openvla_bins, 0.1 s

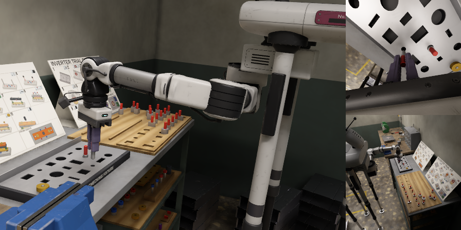R -229 90 968, -9 96 25, -66 -25 71, 11. Camera 1294, 9 -96 -25

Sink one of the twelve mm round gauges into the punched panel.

128 129 128 128 128 128 0
